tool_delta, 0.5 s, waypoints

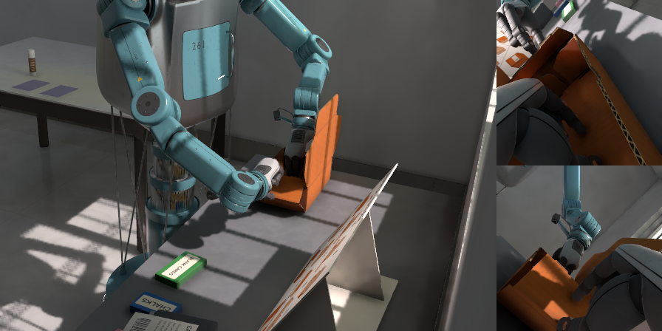R 97 689 1352, 34 76 55, 32 -64 70, 13, tips 15 27 124, 15 67 125, 6 43 74. L 160 745 1516, 7 100 -4, 25 2 97, 19, tips 15 -23 124, 15 -69 125, 6 -44 74. Base. Camera 763, 2 42 91, 100 -5 0

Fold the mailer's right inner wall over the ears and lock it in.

R502504519496494502501t501500500i499500500m500500500 L501501509500500500497t500496500i500500501m500500499 B500500500
